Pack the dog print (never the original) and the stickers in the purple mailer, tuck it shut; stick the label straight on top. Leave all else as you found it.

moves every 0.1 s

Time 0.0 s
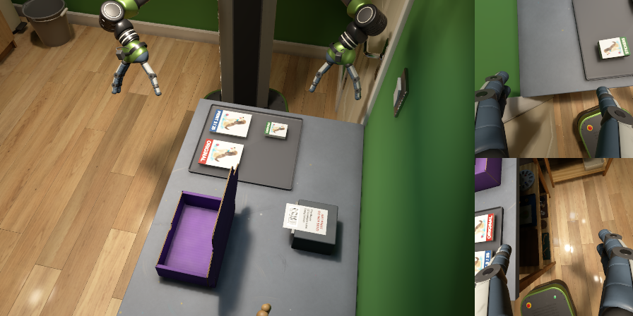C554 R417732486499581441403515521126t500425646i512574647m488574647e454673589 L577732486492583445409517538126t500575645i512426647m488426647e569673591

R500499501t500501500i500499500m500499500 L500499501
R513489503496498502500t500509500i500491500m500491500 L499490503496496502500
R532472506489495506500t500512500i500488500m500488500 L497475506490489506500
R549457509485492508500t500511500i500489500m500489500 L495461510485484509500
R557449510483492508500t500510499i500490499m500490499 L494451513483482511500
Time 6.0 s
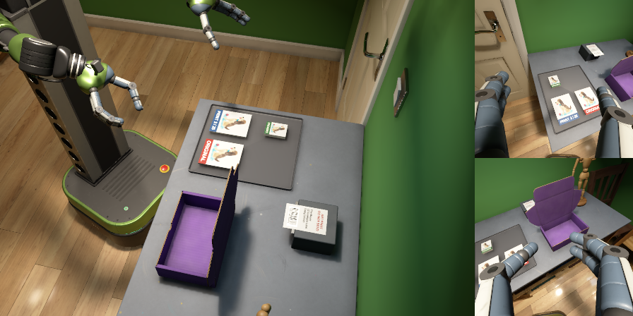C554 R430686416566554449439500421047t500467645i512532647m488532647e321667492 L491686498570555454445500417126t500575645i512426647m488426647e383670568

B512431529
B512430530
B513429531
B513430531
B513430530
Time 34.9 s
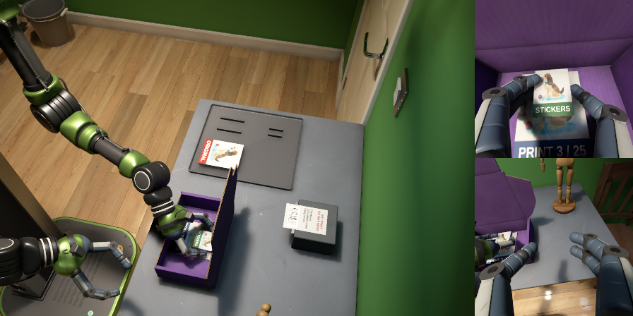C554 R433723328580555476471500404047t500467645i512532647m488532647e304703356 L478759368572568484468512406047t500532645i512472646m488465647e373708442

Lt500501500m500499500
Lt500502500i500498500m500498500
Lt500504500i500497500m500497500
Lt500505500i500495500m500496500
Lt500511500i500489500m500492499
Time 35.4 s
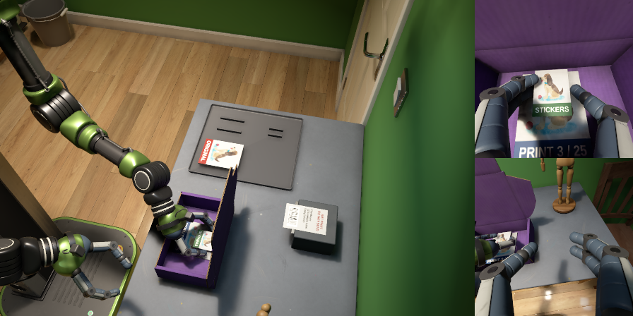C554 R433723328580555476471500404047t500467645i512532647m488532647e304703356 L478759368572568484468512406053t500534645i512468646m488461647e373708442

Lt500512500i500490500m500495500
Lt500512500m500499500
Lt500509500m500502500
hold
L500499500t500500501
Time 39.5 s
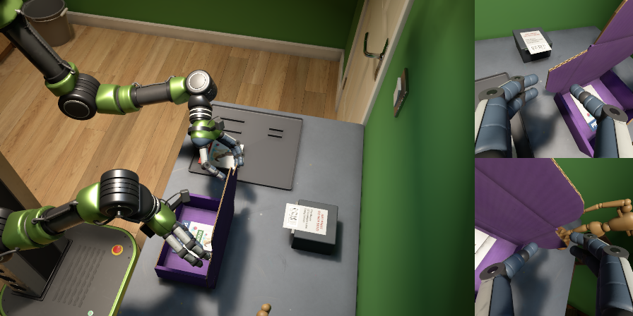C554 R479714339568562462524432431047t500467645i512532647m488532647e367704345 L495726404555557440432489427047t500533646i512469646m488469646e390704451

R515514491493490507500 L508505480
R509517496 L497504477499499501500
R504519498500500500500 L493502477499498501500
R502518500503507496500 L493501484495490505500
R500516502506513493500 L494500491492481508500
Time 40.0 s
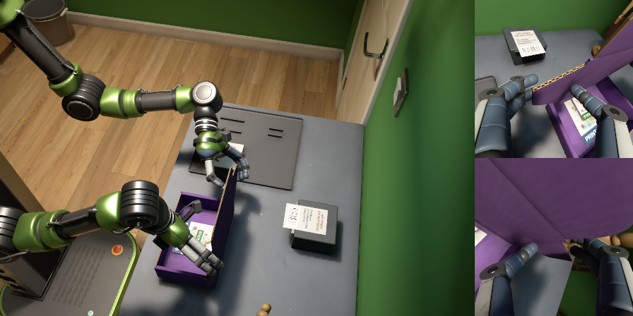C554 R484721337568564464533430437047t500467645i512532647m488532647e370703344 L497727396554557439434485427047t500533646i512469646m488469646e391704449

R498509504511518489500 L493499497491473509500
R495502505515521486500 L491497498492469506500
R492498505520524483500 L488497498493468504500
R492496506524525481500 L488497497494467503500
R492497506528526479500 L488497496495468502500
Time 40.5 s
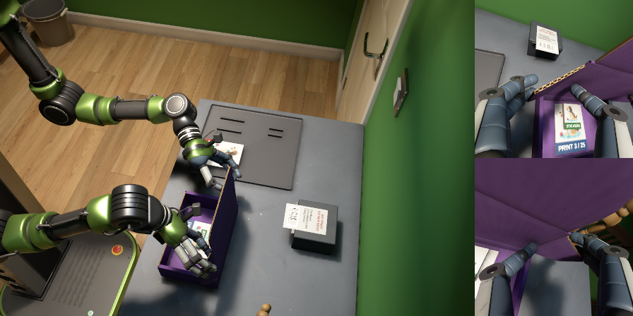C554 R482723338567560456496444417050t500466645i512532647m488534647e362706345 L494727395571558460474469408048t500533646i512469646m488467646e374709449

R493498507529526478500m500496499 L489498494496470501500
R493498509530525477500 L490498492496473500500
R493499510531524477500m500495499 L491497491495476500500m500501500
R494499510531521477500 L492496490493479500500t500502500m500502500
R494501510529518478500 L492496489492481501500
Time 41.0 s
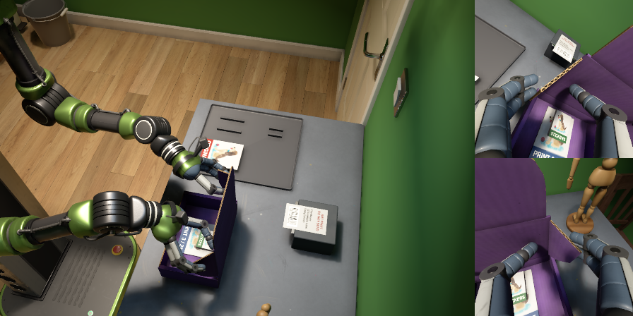C554 R480723342570558458453493412048t500467645i512532647m488533646e348709344 L490727392581557487512463408047t500531645i512469646m488466647e364710449

R495503512523511482500m500496500 L493496488491485501500t500503500
R495505514516505487500 L494497486490488501500
R497506517506498492500m500495500 L495498486490494501500t500504500m500504499
R498507518498492496500 L496498486490498501500
R498508514490488499500 L497497491
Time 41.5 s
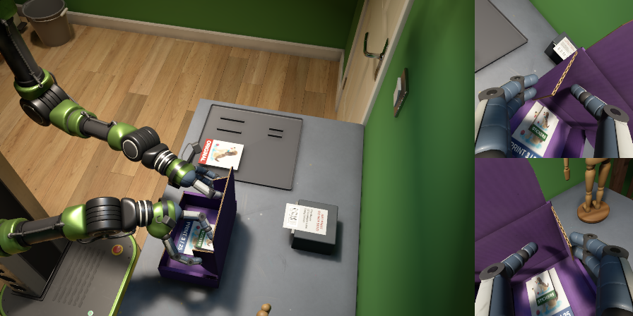C554 R479725348577553465448520417047t500467645i512532647m488532647e341710344 L488726387582557491526450417049t500533645i512469646m488466647e363710449

R496509506483486501500 L497494496497500502500t500502501m500505500
R492509493476485503500 L495488506501498505500m500503499
R488509483474485504500 L494482516504495509500t500496500i500503500m500504499
R488506479479488504500 L497479523505495512500t500491499i500505500m500506499
R490503479486493502500m500498499 L501479526503499515500t500499500i500499501m500501500
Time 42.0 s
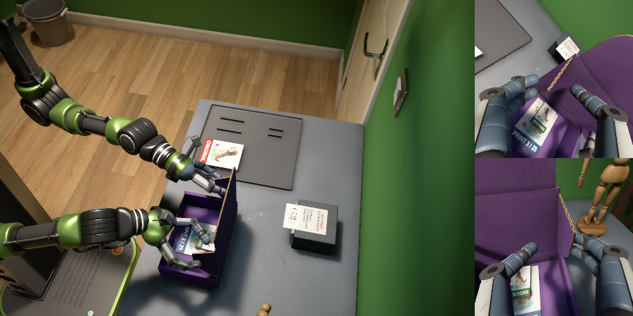C554 R476729345583545467467491406046t500467645i512532647m488530647e338710344 L486721390576564494533454418045t500531645i512471646m488469646e363710449

R495497482493497501500m500499499 L507481528500506519500
R498493485 L511482528498514523500i500497500m500498500
R500491488m500502500 L514483528495521527500
R501491491m500503501 L514483526494524528500
R500493494 L513485524494523526500
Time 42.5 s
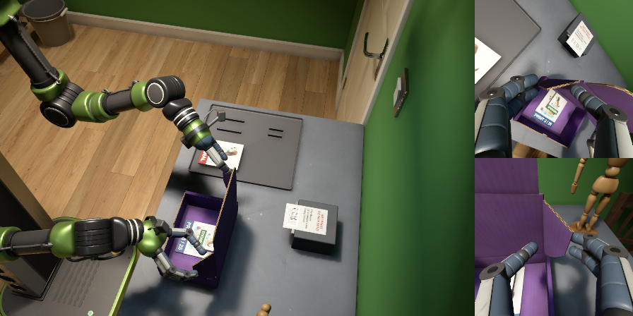C554 R475727339583544466470484406047t500467645i512532647m488530646e337710343 L490714401548585479530462413048t500533646i512468646m488468646e381707446

R500496497 L510487520495519522500
Rm500501500 L506491513496513514500
L501495507
hold
R498499500
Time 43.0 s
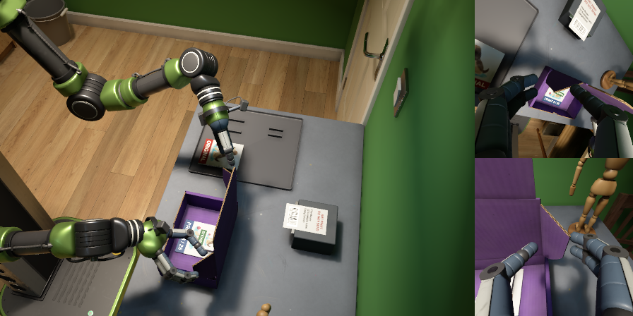C554 R475726338583544466470484406047t500467645i512532647m488532647e337710343 L493711407525591467521462410048t500533646i512468646m488468646e396702448

hold
hold
hold
hold
hold
L498498500
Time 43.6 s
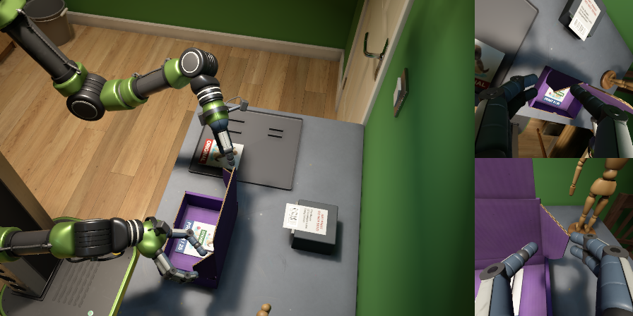C554 R475726338583544466470484406048t500467645i512532647m488532647e337710343 L493711407525591468522462410048t500533646i512468646m488468646e396702448

hold
hold
hold
R500499501 L508501498502500508500
R500498501 L517502496504501515500
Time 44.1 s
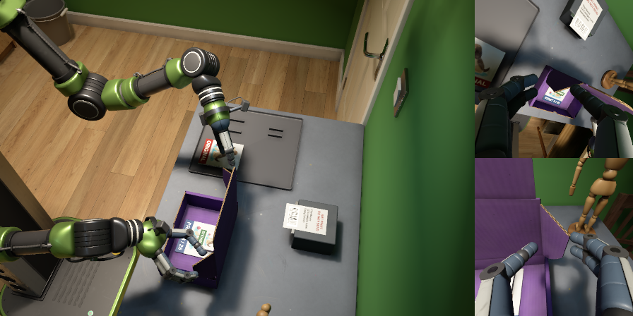C554 R475726338583544466470484406048t500467645i512532647m488532647e337710343 L493711406523592468522463410048t500533646i512468646m488468646e397702448

R501498502500501500500 L523503494505502520500
R502498501 L522504493505502520500
R502498502 L514505490504501516500
R501498502500501500500 L504506485503500511500
R500498503 L496508477502500507500
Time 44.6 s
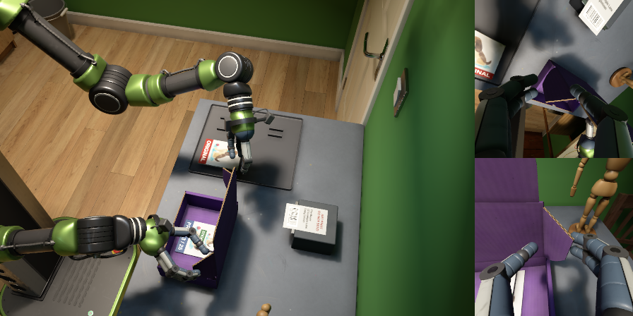C554 R476725339583544465469484406048t500467645i512532647m488532647e338710343 L500714402497597474529476407048t500533646i512468646m488468646e415691444

R500498505 L492509470501500504500
R500498511 L490507469
R501499517500500499500 L489505471500500499500
R500499523 L487503477499500497500
R498500525499500498500 L485503483498500495500
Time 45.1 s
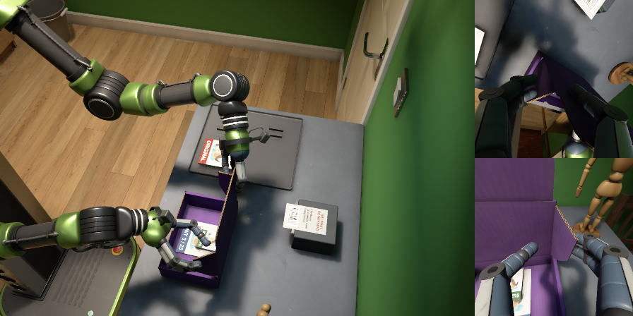C554 R477725345583544465468485406048t500467645i512532647m488534647e339710344 L496717390496597475529477407049t500533646i512468646m488467646e413692439

R493503521499500497500m500498500 L480504492497500491500
R487507514498500496500 L476506499496500485500
R481512509497500494500 L469509504495500479500
R477516507496500492500 L464511507494500474500m500502500
R477519506496500491500 L462514508493500473500
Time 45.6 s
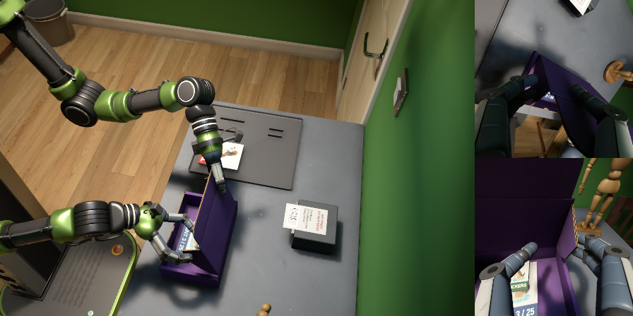C554 R470729350586535463466483407049t500467645i512534647m488532647e332710343 L486720390522592468521464409050t500534646i512468646m488467646e394702443

R479521505497500492500i500496499 L465517508494500475500t500499499m500503500
R483521504498500494500 L470519507495500479500
R487520502498500496500 L476519506496500483500
R489515497i500495500 L483516508497500488500t500498500m500503501
R490508493i500495500 L490512511498500492500
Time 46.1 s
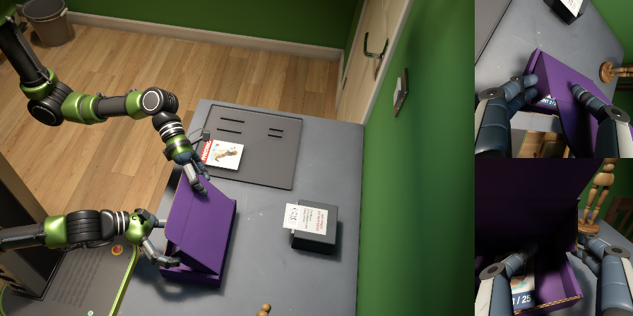C554 R464737351588528462465483408048t500467645i512533647m488532647e324709341 L476726393545581463510454412049t500534645i512468646m488468647e368709449

R484503493 L494509511498500494500
R476500497500499501500 L494509509499500494500
R461500504499499504500i500501500 L493510507499500494500t500497500m500500499
R448499511500499506500i500502500 L492511505499500493500m500499499
R439497518503500510500 L491512504498500493500
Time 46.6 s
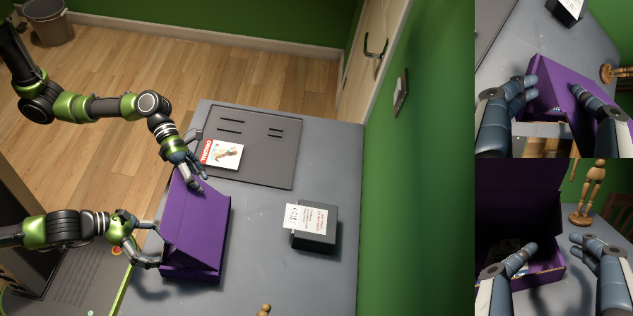C554 R449738352587532463467481407047t500467645i512531646m488532647e313707339 L473730396553575461505451413048t500534645i512468646m488469646e360710451

R438494523508501512500 L491515504498500493500
R445490527512502517500i500501500 L492517505499500493500t500497500m500499500
R456486530515503520500 L493519507499500493500
R469479532517504523500 L495520508499500494500
R480474533518503525500 L495522509499500495500
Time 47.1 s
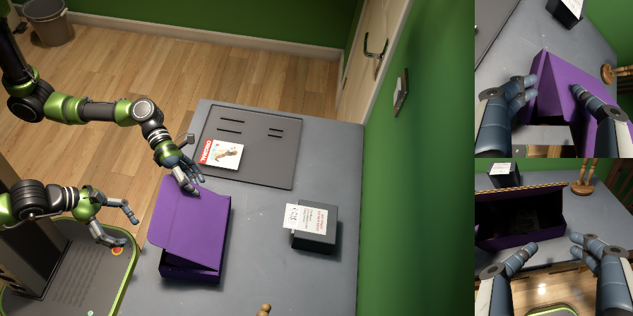C554 R429733364573561469468491406047t500467645i512532646m488532647e303703329 L471737398560569459500449414049t500534646i512468646m488468646e353710452

R493471532520500526500 L495521509499500495500
R504473531523495526500 L495519508499500494500t500496500
R516477527527487523500 L496513505
R525481523532480519500
R526485516530479513500
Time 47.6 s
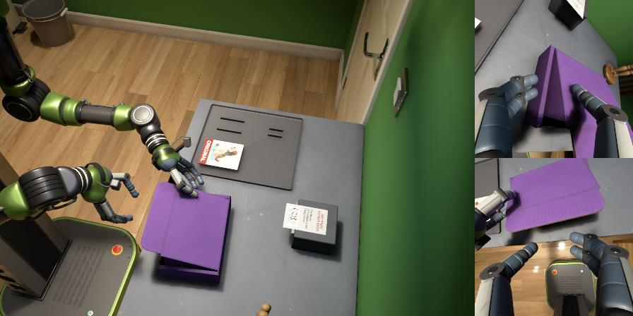C554 R431725376550587500478513403047t500467645i512532646m488532647e320708340 L469743400564564458497447415049t500534646i512468646m488468646e349709453

R520489509522484507500 Lt500496499
R511493505512491503500
Lt500496499
hold
hold
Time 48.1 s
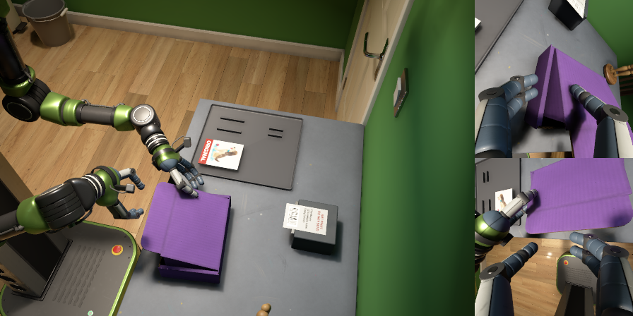C554 R436722379542587525491531406047t500467645i512532646m488532647e330710343 L469743400564564458497448415047t500533645i512468646m488468646e349709453

R499500500500500500500
hold
R504501501501497502500 Lt500506500i500492500m500491500
R512502503501493506500 Lt500516500i500484500m500484500
R517505504502491509500 Lt500519500m500485500
R516508503501491508500 Lt500517499
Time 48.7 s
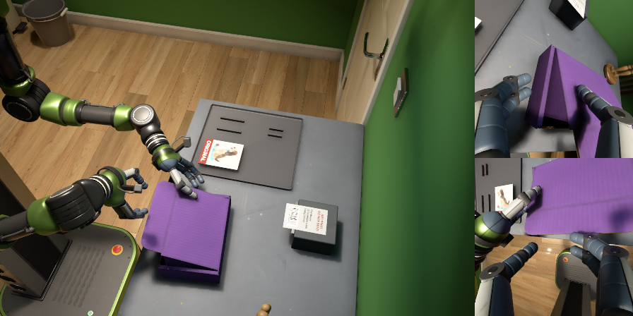C554 R439723380536589528495532405047t500467645i512532646m488532647e338710344 L469743401564565458497448415073t500545646i512456647m488456647e349709453

R509512502501494506500 L501495501t500511499
R500516502 L503486501t500504499
R493518502 L505478501500501499500t500497500
R492516501500500499500 L505475499501504499500t500495501
R494514501500500498500 L505475495503510498500t500495501
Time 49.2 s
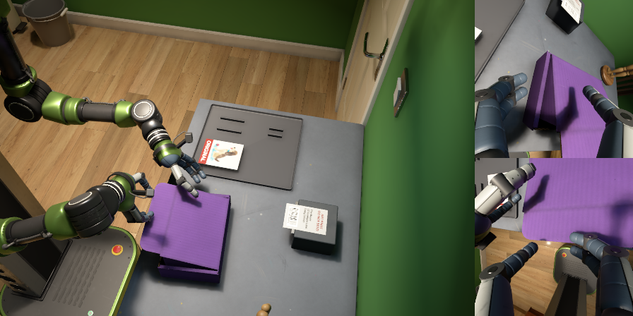C554 R440729381530590531498533406047t500467645i512531646m488532647e341710344 L471738401564564458496448415083t500552645i512453646m488452646e351709453

R496511500500500497500 L504477490506519497500
R497508500i500501501 L507482481509526496500
R497506500500500498500 L513491472510529495500
R498504500500500498500 L523501460510530495500
Ri500502500 L533510447510530496500
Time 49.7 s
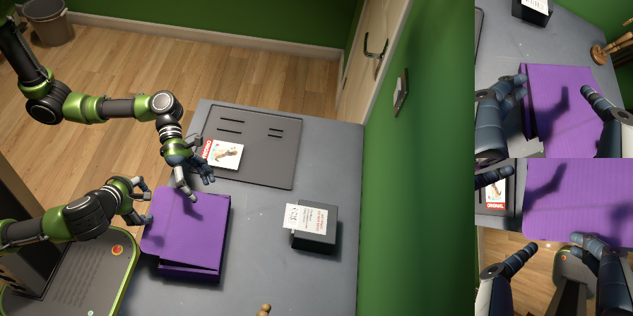C554 R439733381533589531499533405047t500467645i512531647m488532647e337710343 L475732391550567445463460416080t500549646i512453646m488452646e369709450

R498502500500500499500 L537514435510530497500
R498501500500500499500 L534516428510529498500
R498501500 L524517433508525499500
R498500500500500499500 L513518450506518499500
R498500500 L504520470504511499500
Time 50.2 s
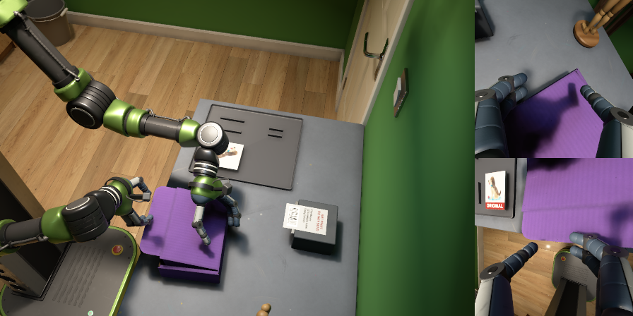C554 R439734381534589530500532405047t500467645i512531646m488532647e336710343 L489739364529573438431471433080t500549646i512453646m488452646e402698437

L497521487502505497500
L495517496
Ri500502501
hold
L499500501
